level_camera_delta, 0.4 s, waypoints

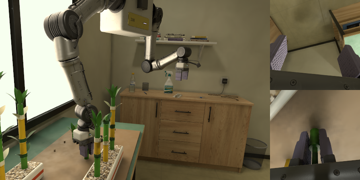R -185 402 712, 0 100 0, -62 0 -78, 18. L 322 132 1241, 0 100 0, -60 0 -80, 94. Base. Camera 441, 1 18 98, 100 -4 0

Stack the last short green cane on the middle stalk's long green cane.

R500490500501500500482 L500500500 B500500499
